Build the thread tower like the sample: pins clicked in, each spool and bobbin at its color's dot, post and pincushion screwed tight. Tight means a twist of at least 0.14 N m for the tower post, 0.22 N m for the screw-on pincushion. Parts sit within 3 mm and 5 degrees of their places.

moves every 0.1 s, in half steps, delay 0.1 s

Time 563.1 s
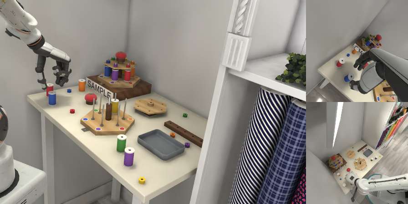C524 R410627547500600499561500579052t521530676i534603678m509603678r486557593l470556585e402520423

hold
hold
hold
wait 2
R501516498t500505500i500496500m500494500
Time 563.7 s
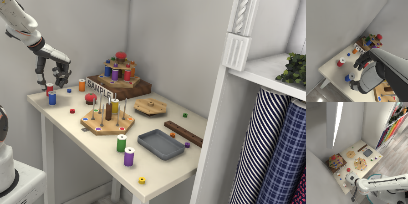C524 R410628547500600500561500579052t521529676i534603678m509603678r486557593l470556585e402520423

R501534498
R501540498t500505500i500496500m500494500
R501534498t500504500i500496500m500494500
R501522498t500504500i500496500m500494500
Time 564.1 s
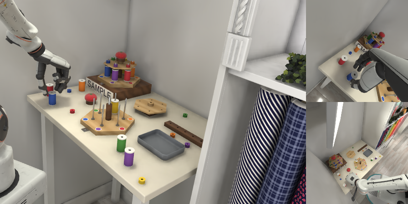C524 R410635547500600499561500579040t521536677i534598678m509595678r486557593l470556585e402520426

R501514498t500504500i500496500m500494500
R501508498t500504500i500496500m500494500
Rt500504500i500496500m500494500
Rt500504500i500496500m500494500
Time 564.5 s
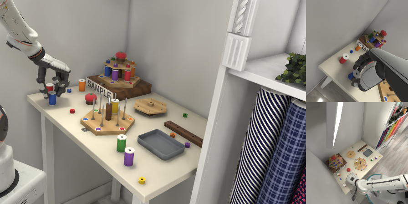C524 R410638547500600500561500579030t521540677i534593678m509588678r486557593l470556585e402521428

Rt500501500i500496500m500499499
Rt500499500i500496500m500500499
Ri500496500
Ri500496500
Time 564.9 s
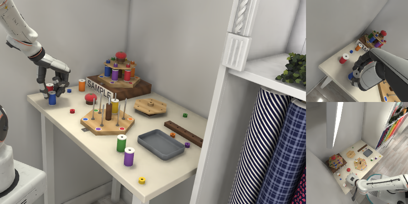C524 R410638547500600500561500579026t521540677i534587678m509587678r486557593l470556585e402521428

Ri500495500
R503496499500498500500t500506499i499499500m500498500
R508486494500494500500t501511498i499498499m500496499r500501497l501500497
R519472487502490501500t501514497i499497498m499495498r500500496l501501496
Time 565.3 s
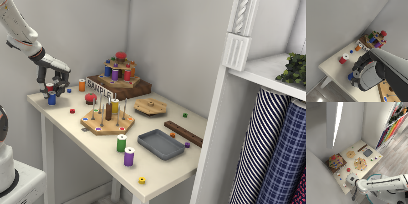C524 R411636546500600499559500581024t521541677i534586678m509586678r486557593l470556584e402520426

R533462477502480501500t501511497i499495498r500500496
R544458468500472500500t501512497i499492498m500493498r500500496l501501496
R546462469500472500500t501513497m500493498r500500496
R541468471500474500500t501515496i498491497m500492497r500501496l500501497
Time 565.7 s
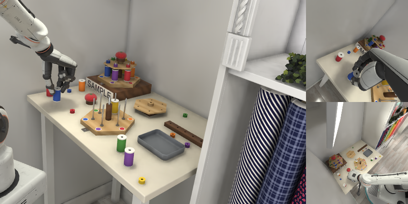C524 R419628541500600500544500590022t521542676i534586678m509585678r486557587l470557579e402520414

R540470473500474500500r500501496l500501497
R538472474500474500500r499501496l500501497
R538472474499476497500i499492498r499501496l500501497
R538472474499476497500
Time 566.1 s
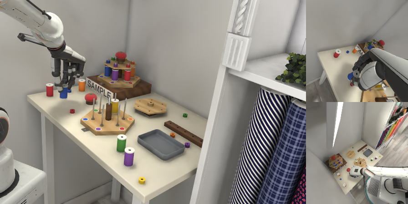C524 R427622535500600500526500597022t521542676i534586678m509585678r486558582l469558575e400521407

R540472473500474500500r500502498l500501498
R543470472500472500500
R543468470498472499500
R547466467498468499500r499502499
